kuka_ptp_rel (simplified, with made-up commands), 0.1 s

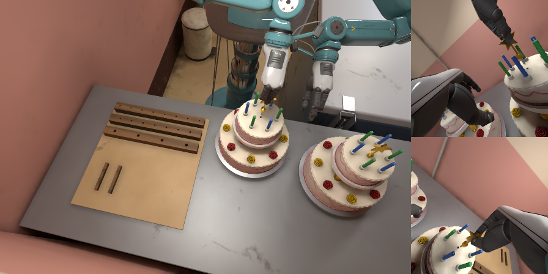R joints 96 -2 -89 78 52 -87 85, 535 76 306, 7 0 -100, 99 -7 7, 0, tips 15 37 124, 17 52 126, 7 45 63. L joints 48 53 -64 131 0 -79 82, 494 209 234, 47 -3 -88, -88 -14 -46, 38, tips 15 -11 124, 15 -83 126, 6 -44 74. Torso joints 409. Base. Camera 948 3 842, -44 -10 -89, -22 98 0

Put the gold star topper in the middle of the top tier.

R: PTP_REL {A1 -0.28, A2 -0.02, A3 -0.16, A4 -0.12, A5 -0.24, A6 0.22, A7 0.06}
L: GRIP(38.0)
